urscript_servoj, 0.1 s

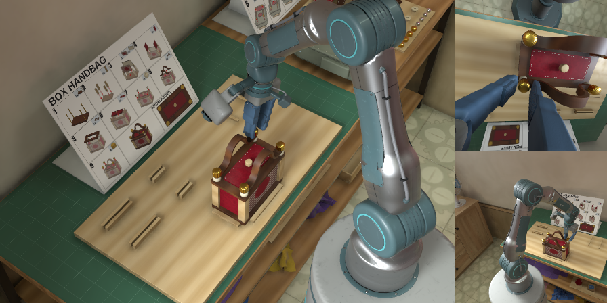R joints 12 20 118 12 45 -21, 478 -58 172, 0 15 -99, -1 99 15, 26. Torso joints 176. Camera -260 774 1404, 45 -46 -76, -71 -70 0
servoj([0.2101, 0.3441, 2.0579, 0.2139, 0.7813, -0.3727])
rq_move(182)
set_torso([0.176])

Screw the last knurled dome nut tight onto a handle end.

servoj([0.1985, 0.3680, 2.0193, 0.1556, 0.8620, -0.8268])
